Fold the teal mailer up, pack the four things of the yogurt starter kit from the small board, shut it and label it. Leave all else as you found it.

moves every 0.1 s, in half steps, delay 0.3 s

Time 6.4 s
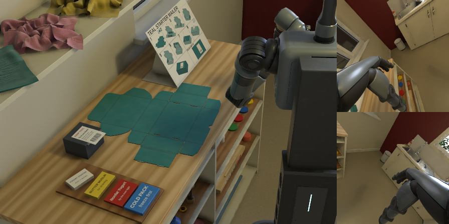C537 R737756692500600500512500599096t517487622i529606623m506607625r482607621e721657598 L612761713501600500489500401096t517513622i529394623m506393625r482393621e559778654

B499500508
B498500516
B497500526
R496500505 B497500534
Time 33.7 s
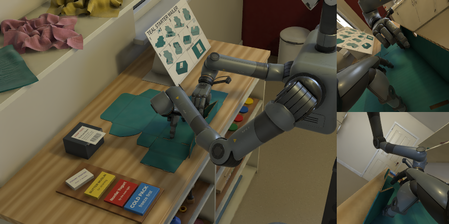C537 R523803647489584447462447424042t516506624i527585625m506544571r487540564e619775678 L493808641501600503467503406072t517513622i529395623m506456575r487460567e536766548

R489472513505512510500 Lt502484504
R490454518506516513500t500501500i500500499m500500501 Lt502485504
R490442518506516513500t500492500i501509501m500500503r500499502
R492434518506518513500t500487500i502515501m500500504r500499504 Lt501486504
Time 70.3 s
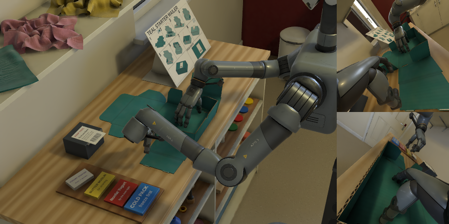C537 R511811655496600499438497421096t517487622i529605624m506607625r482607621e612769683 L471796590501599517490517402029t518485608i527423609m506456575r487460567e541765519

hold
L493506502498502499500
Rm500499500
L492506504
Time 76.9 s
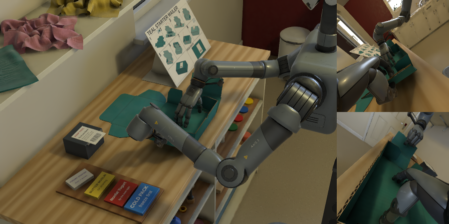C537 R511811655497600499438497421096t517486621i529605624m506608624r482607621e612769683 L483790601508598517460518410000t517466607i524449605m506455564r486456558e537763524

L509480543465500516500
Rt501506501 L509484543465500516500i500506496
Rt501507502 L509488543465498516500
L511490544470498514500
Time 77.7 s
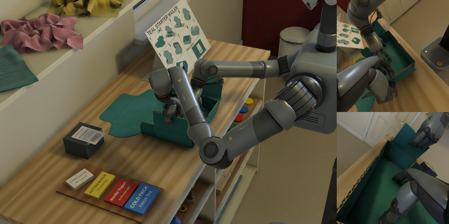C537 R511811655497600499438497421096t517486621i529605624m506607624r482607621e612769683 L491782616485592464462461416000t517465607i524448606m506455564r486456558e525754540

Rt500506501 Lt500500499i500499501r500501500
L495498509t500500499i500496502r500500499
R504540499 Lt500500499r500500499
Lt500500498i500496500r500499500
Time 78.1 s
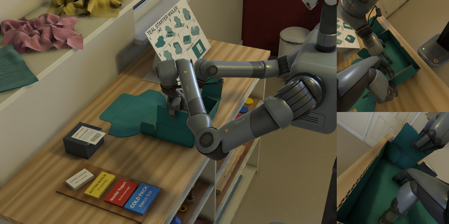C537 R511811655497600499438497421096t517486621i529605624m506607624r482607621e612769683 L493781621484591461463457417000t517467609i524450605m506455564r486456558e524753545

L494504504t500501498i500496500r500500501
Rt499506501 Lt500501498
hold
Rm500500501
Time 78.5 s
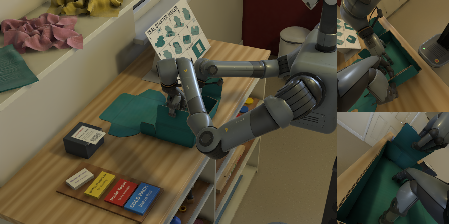C537 R511811655497600499438497421096t517486621i529605624m506608624r482607621e612769683 L493781622484591462463458417004t517470608i525444606m506455564r486456558e524753545

Rm500499502 Lt500501499i500498500
L498498512t500502500i500495501m500500504r500502503
L505488525503500499500i500495502m500500506r500501504
L504474527508500496500t501505501i501493502m500500506r500501505
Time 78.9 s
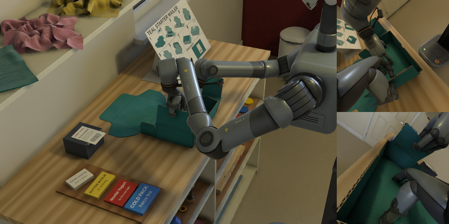C537 R511811655497600499438498422096t517487621i529605624m506608624r482607621e612769683 L493781622484591462463458417006t517471607i525443606m506455564r486456558e524753545

Rm500498501 L497464516513500494500t500503500i500496501m500500506r500501504e492488498
L479466508526500490500t501508501i501492501m500501505r500502504e494492479
L455478502541500484500t500509500i501492501
L424502507542502486500t500504500m500500502r500501502
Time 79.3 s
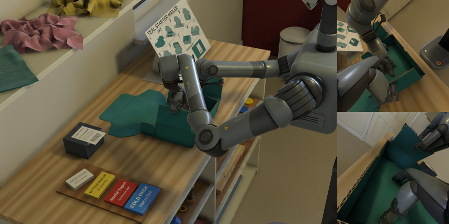C537 R511811655497600499438497422096t517487621i529605624m506608625r482607621e612769683 L495775627486593467462464415014t518476607i526435608m506456571r487458564e523751547

L396530517533502496500i500497500
Rm500497501 L382546527527502500500t500498500
R503540499 L382552527527500502500
Rm500497502 L405564520520500504500
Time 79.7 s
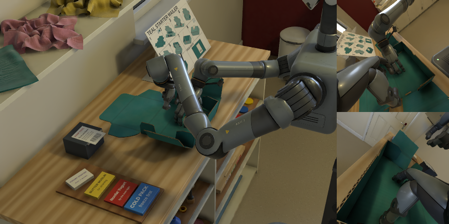C537 R511811655497600500438498422096t517487621i529605624m506608624r482607621e612769683 L485772628493599492459490409024t518482608i526427609m506456574r487460566e523751545

L438580511513500504500
L467564506
Rm500496502 L484530503
L492510504
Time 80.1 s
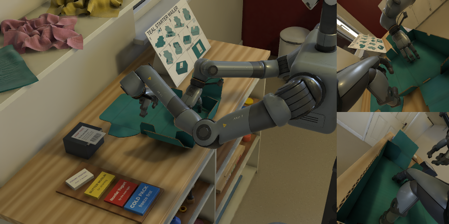C537 R511811655497600500438498421096t517486621i529605624m506608624r482607621e612769683 L464784634492599509459505409023t518481608i526427609m506456575r487460567e522747554

hold
hold
hold
hold
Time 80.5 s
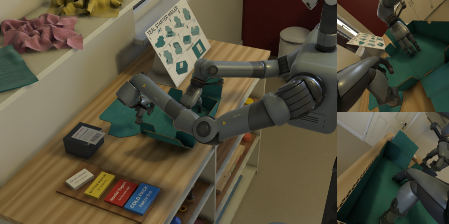C537 R511811655497600499438498422096t517486621i529605624m506608624r482607621e612769683 L461790634490599511459506409023t518481608i526427609m506456575r487460567e522748555

Rm500495502
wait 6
L491522501500504500500t500498500i500502500
Rm500494502 L488540498
L490546499500502500500t500494499i500506498m500500498r500500498
L491542501t500496500i500504500m500500501r500501500
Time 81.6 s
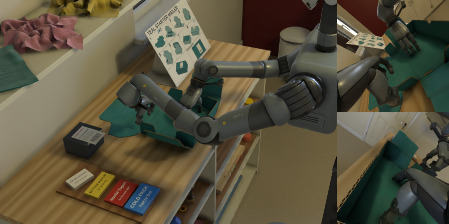C537 R511811655497600499438498422096t517486621i529605624m506608624r482607621e612769683 L461792634490599511458506410022t518480608i526428609m506456575r487460567e522748555

L493532502i500505500m500500501r500500501
L494522504t500498501i500504501m500500501r500500501
hold
Lt500497500
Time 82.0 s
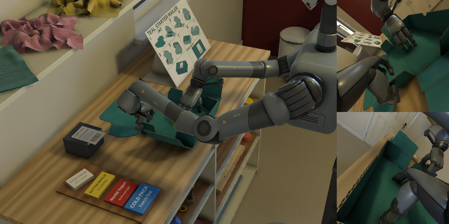C537 R511811655497600499438497421096t517486621i529605624m506608624r482607621e612769683 L460799634490599512458506410015t518476607i526433609m506456575r487460566e523748557

Lt500497500i500503500
Lt499497500i499505500
Rm500494503 Lt499497500i499505500
Lt500497500i500505500
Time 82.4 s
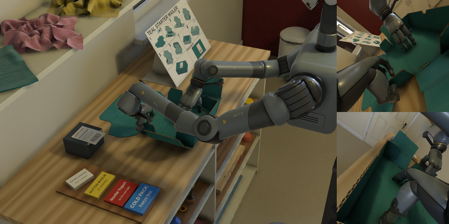C537 R511811655497600499438497421096t517486621i529605624m506608624r482607621e612769683 L461800634490599511458506410010t518473608i525436609m506456575r487460567e523748558

L494506500t500497500i499505500
Lt500497500i499505500
Lt500496500i499505500
Rm500493502 Lt500496499i499505499
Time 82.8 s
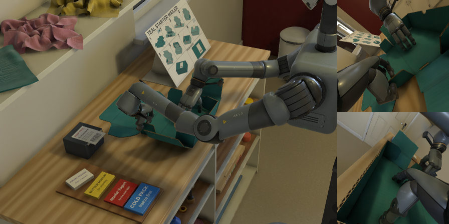C537 R511811655496600499438497422096t517486621i529605624m506607625r482607621e612769683 L461800634490599511458506410003t517469608i525443609m506456575r487460567e523748558

Lt500495499
Lt501498499i500502499
Lt501494496i499505496m500500497r500500498
Rm500493501 Lt502489494i499510493r500500497
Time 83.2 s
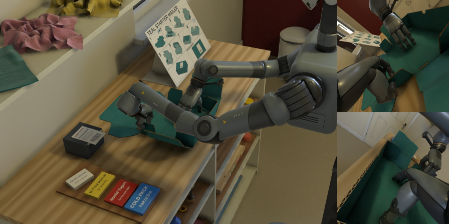C537 R511811655496600499438497421096t517486621i529605624m506607625r482607621e612769683 L461800634490599511458506410000t517465607i524449608m506456574r487460566e523748558

L495504503t502487493i499511492m500500497r500500497
L498500499499500502500t502487494i499512492m500500497r500500497
L503494497501502504500m500500497r500500497
L510490495503502505500m500500497r500500497
L515488492503500505500i499513491m500500497r500500497
Rm500493503 L520488490503500505500
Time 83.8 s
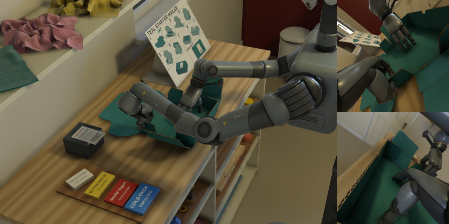C537 R511811655497600499438498421096t517486620i529605624m506607624r482607621e612769683 L461799633488599512457505410000t517464607i524449609m506455571r487460562e524750555

L526488490504502506500m500500497r500499497
L529490488504502508500
L531494487504502508500m500500497
L534498486504502506500m500500497r500499499
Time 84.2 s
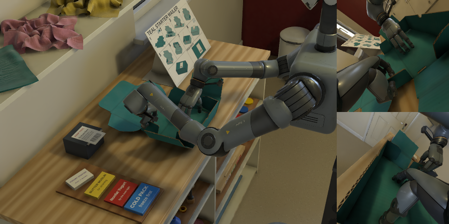C537 R511811654497600499439497421096t517486620i529605624m506607624r482607621e612769683 L467795631482597515457506410000t517464607i524449610m506455567r487459558e527756546

L534502486504502506500
L534506486504500508500
L533510488504502508500
L531512487504502508500
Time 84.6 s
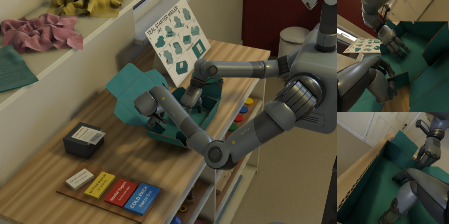C537 R511811654497600499439497421096t517486620i529605624m506607624r482607621e612769683 L474794627475595519457506410000t516464607i524449610m506455564r487458557e532762537

L529516488504502506500
L528520490503502505500
L526522490503502505500
L523522493503502505500
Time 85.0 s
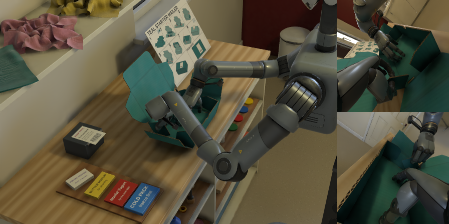C537 R511811654497600499439497421096t517486620i529605624m506607624r482607621e612769683 L479796624469593522457506410000t516464607i524449610m506455564r487458557e539767529

L519522493501502504500
L514520496
L511518497501502498500i499513489m500500499r500499500
L508514501
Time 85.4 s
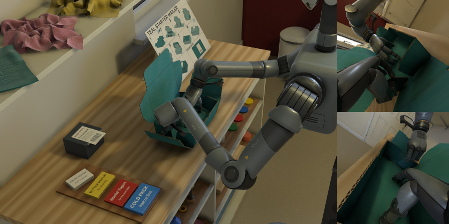C537 R511811654497600499439497421096t517486620i529605624m506607624r482607621e612769683 L484799622464590524456506410000t516464607i524449610m506455564r487458557e544770524

hold
hold
hold
hold
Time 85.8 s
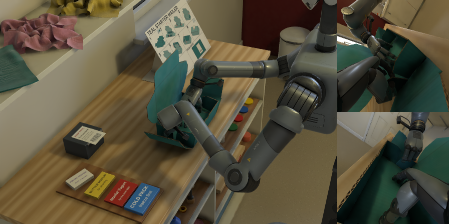C537 R511811654497600499439497421096t517486620i529605624m506607625r482607621e612769683 L485800621464590524456507410000t516464607i524450609m506455563r486457557e546770523

hold
hold
L501508503
hold
hold
hold
hold
Lt505488495i499513489
hold
hold
hold
hold
hold
hold
Rm500494503
hold
hold
hold
hold
hold
Li499514488
Rm500494502
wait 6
Rm500494501
hold
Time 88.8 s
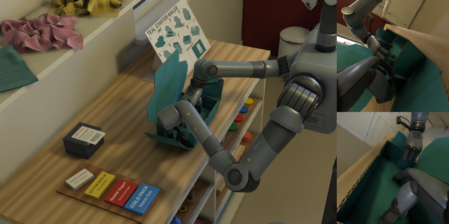C537 R511811654497600499439497421096t517486620i529605624m506607625r482607621e612769683 L485800621464590524456507410000t516464607i524450609m506455563r486457557e546770523

hold
R503538503
hold
L501508503
Lt506488495i499514487
hold
Rm500494503
hold
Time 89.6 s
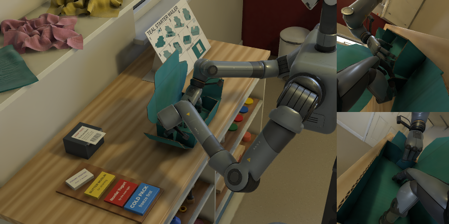C537 R511811654497600499439497421096t517486620i529605624m506607624r482607621e612769683 L485800621464590524456507410000t516464607i524450609m506455563r486457557e546770523

hold
hold
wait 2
R502538501
hold
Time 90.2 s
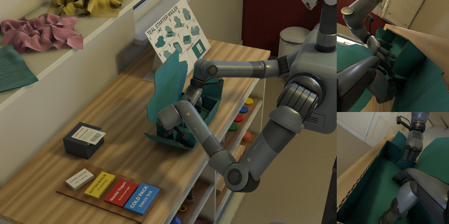C537 R511811654497600499439497421096t517486620i529605624m506607625r482607621e612769683 L485800621464590524456507410000t517464608i524450609m506455563r486457557e546770523

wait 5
Rt500506502
hold
Rm500494502
hold
hold
R505538504
Rm500496501
Rt500507501
hold
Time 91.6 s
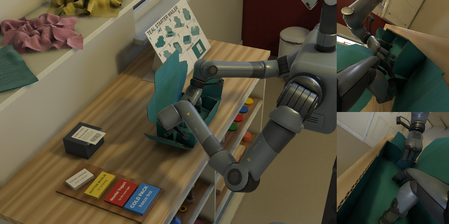C537 R511811654497600498439497421096t517485621i529605624m506606625r482607621e612769683 L485800621464590524456507410000t517464608i524450609m506455563r486457557e546770523

hold
Rm500495502
Rt500507502
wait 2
Rm500495503
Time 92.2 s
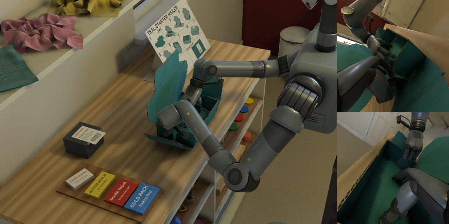C537 R511811654497600499439497421096t517485621i529605624m506607624r482607621e612769683 L485800621464590524456507410000t517464608i524450609m506455563r486457557e546770523

Rt500507502
Rm500496503
Rt500506501
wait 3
R502540501t501506502
Rm500495501
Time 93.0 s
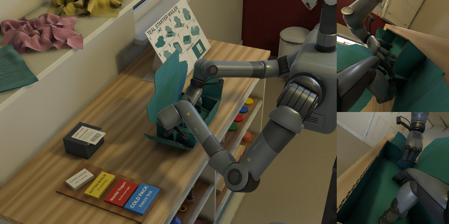C537 R511811655497600499439497421096t517486621i529605624m506607625r482607621e612769683 L485800621464590524456507410000t517464608i524450609m506455563r486457557e546770523

Rm500496501
Rt501507501
hold
hold
Rt500508502m500497502
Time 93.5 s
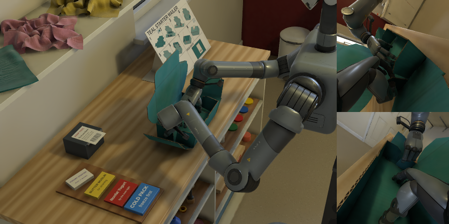C537 R511811654497600499439497421096t517485621i529605624m506606624r482607621e612769683 L485800621464590524456507410000t517464608i524450609m506455563r486457557e546770523

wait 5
Rt500507502
hold
hold
Rt500507501
hold
Rm500498502
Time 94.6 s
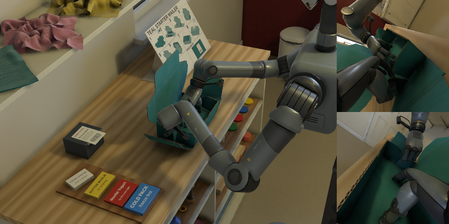C537 R511811654497600499439497421096t517485621i529605624m506607624r482607621e612769683 L485800621464590524456507410000t517464608i524450609m506455563r486457557e546770523

Rt501507502
hold
hold
hold
Rt500507502m500498502
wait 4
Rt500506501
hold
hold
hold
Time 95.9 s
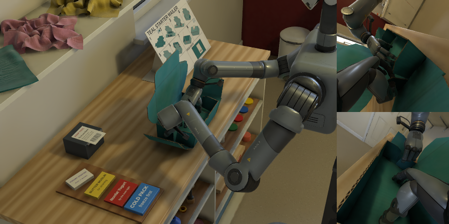C537 R511811654497600499439497421096t517486621i529605624m506607625r482607621e612769683 L485800621464590524456507410000t517464608i524450609m506455563r486457557e546770523

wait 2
R502498501t500506501m500498501
R502456501
R498416499t500501501
R507400498497500501500t500509503i500497501m500498499r500497500
R535416490484498512500t500511502i499491501m500493499r501491500
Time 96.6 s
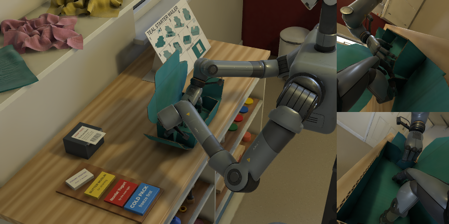C537 R511804654499600499439498421096t517491622i529605624m506605626r482607621e611769684 L485801622465590524456507410000t517465607i524450608m506455563r486457557e546771523

R566438477468496521500t500514501i499489501m500490499r501488500
R587458471460496527500i499490500m500489500r501488500
R594472469457496528500t500502500i499491500m500488500r501489500e624544462
R587498471460496525500t500502500i500498500m500495500r500495500
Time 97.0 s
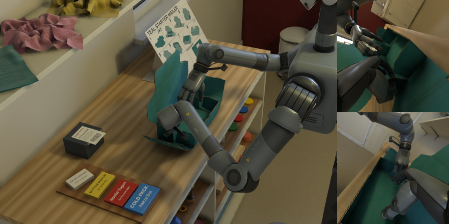C537 R518789652490599487440483421078t517502624i528595625m506598625r483598621e619769687 L485800621465590524456507410000t517465608i524450608m506455563r486457557e546770523

R567524475466498521500i500498500m500496500r500496500
R523548493479500512500i500498500m500498500
R484560512
R468542515i500501500
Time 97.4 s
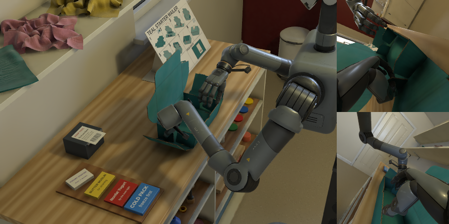C537 R535787645472587459448451430066t517506624i527589625m506589625r484588621e644777678 L485800622465590524456507411000t517464608i524450608m506455563r486457557e546770523

R471516512t500511500i500496500m500496500
R480502508t501521498i499491500m500494499
R487500506t501524497i499488499m500493499
Rt498490499i500503499m500503500
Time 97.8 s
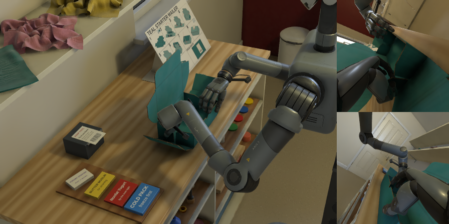C537 R531795647471585456449448432057t518512624i527585625m506585625r484587621e641778676 L485800622465590524456507411000t518465608i524450608m506455563r486457557e546770523

R499498502t497480500 L501508498
R509488497t497477500
R522478497t498490499i500499500m500498500r500496500
R525456506508498496500t500503500
